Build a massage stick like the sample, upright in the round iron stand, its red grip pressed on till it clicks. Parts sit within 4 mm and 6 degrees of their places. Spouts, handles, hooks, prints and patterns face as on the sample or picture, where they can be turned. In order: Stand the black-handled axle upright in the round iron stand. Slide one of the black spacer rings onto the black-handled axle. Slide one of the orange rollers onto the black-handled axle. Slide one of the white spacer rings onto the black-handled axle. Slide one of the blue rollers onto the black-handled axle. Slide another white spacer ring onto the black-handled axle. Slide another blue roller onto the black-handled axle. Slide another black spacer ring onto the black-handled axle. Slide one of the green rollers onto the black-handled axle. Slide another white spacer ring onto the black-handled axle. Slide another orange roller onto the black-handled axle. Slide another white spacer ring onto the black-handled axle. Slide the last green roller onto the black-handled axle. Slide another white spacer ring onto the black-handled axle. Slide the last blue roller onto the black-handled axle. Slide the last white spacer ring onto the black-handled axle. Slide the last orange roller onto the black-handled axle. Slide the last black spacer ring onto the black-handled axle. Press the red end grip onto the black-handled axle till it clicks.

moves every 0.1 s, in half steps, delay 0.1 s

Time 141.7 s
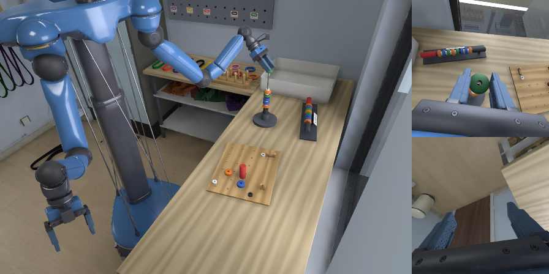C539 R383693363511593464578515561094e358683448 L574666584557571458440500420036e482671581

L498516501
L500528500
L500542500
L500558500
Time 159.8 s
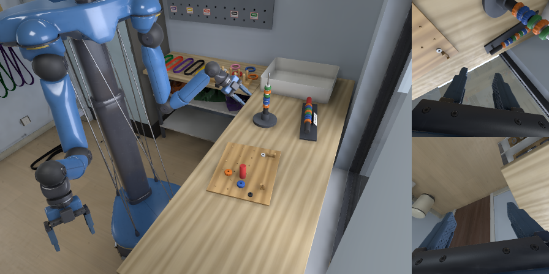C539 R382693363511593464578515561094e358683448 L538685544570571493564440548047e433692554

L510516484547548502500
L521534466525522510500
L528550447519514515500
L532560430521516518500
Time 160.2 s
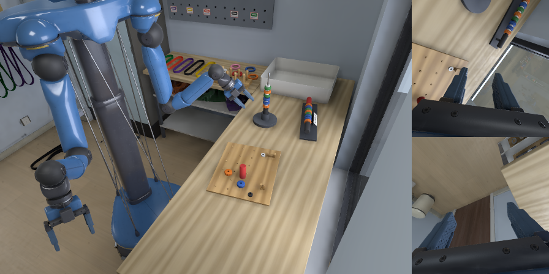C539 R382693363511593464578515561094e358683448 L542692537565576495576436504047e439692553

L526558421524518519500
L519550419526518517500
L512542417527518516500
L506536415529520515500
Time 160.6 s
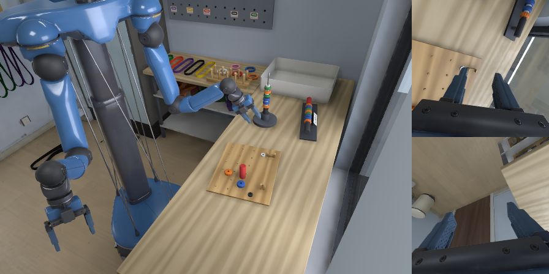C539 R383693363511593464578515561094e358683448 L546704519553584504583448481047e449690546

L498532416529520512500
L493530419528520510500
L487526418528522510500
L484524418529522509500
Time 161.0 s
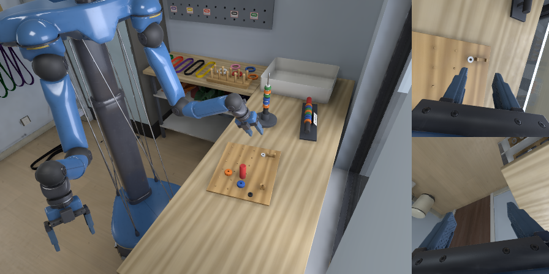C539 R382693363511593464578515561094e358683448 L545711501548587515582462457047e456686536

L478522421529522506500
L474522422530522503500
L470522423528522502500
L465524424528522502500
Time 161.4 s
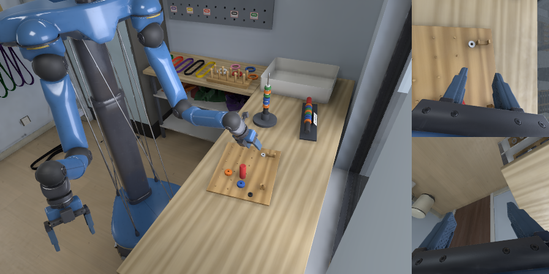C539 R382693363511593464578515561094e358683448 L539716483549583527574478437047e458683525

L459524426530522501500
L458524428528522499500
L454526429527524498500
L453530435526522496500
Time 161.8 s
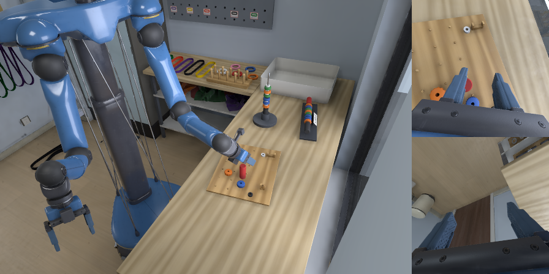C539 R382693363511593464578515561094e358683448 L530722467555575537562493422047e456678513

L465550454519516497500
L480568475510508499500
L492566491503504500500
L499550498
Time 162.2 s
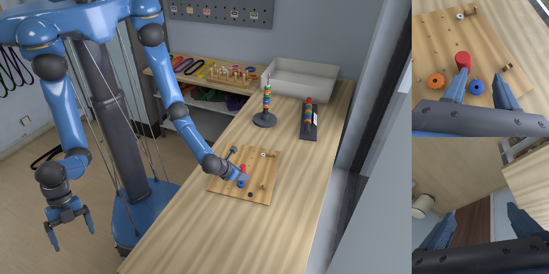C539 R382693363511593464578515561094e358683448 L525733460559570540555501417047e455675507

L500528503
hold
hold
hold
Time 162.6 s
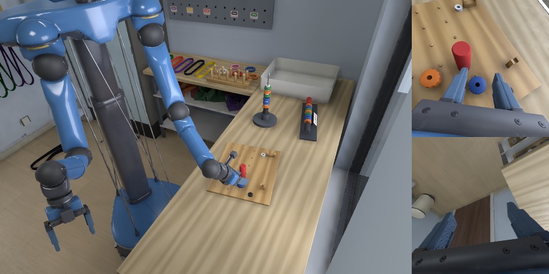C539 R382693363511593464578515561094e358683448 L525738460559571539555500416047e455673505

hold
hold
L501500502
hold
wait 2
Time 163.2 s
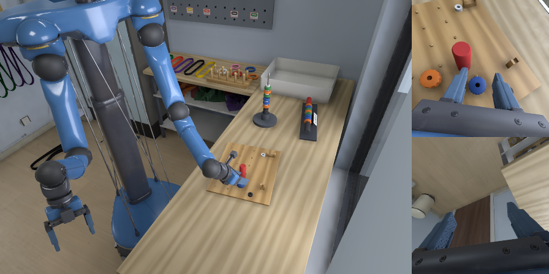C539 R382693363511593464578515561094e358683448 L525738460559571539555500416047e455674506

L498512501
L498524501
L500526500
L500522500
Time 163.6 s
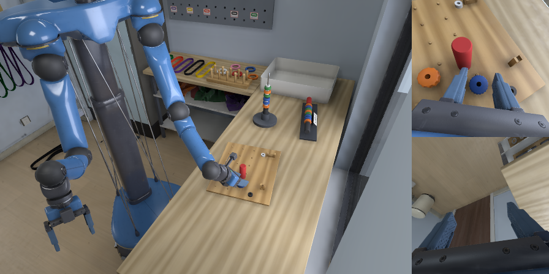C539 R382693363511593464578515561094e358683448 L525741460559571539555500416047e456673505

L500514500
L500508500
hold
hold
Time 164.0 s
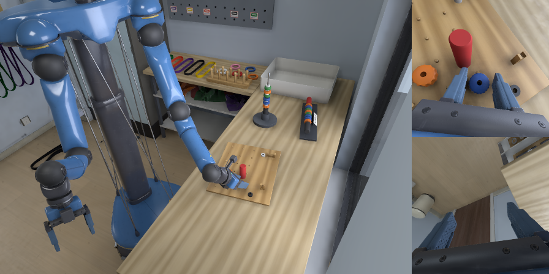C539 R382693363511593464578515561094e358683448 L525745460559571539555500416047e457671503

L500500500500500500460
L500500500500500500460
L500498500500500500460
L498498501500500500460
hold
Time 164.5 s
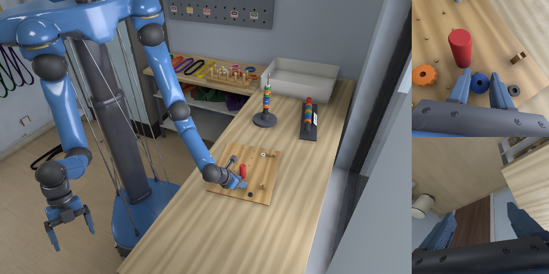C539 R382693363511593464578515561094e358683448 L525744460559571539555500416035e456671503

hold
hold
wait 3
L500474500
L500446500
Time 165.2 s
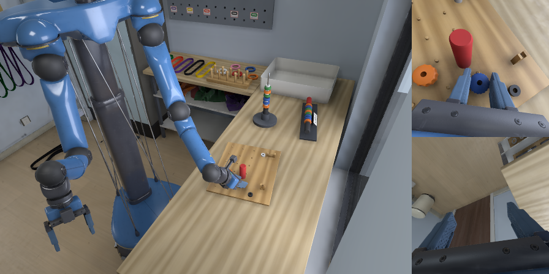C539 R382693363511593464578515561094e358683448 L525744460559571539555500416035e456671503

L501420502
L502404506
L505402524
L513412545
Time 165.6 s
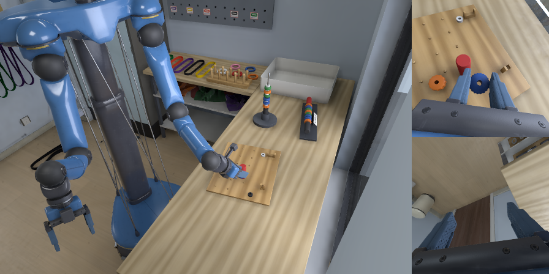C539 R382693363511593464578515561094e358683448 L525723462559571538555500416035e453677510

L520424565
L524434582502500499500
L525442590502502499500
L527446591
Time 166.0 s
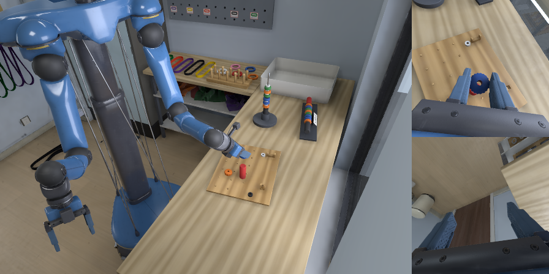C539 R383693363511593464578515561094e358683448 L529709476560571538554499416035e452682519

L529450591
L529450591503500500500
L528452593503502500500
L527454591
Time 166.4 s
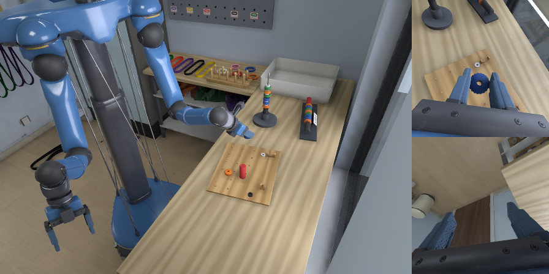C539 R382693363511593464578515561094e358683448 L536698496560571537553500415035e452686529

L528454593
L529456594500502500500
L529458594
L528458593
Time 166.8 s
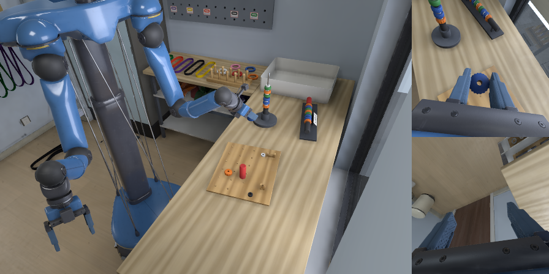C539 R382693363511593464578515561094e358683448 L543687519560571536551500414035e453688538

L528458593502500499500
L531458593502502499500
L531460593
L531460593
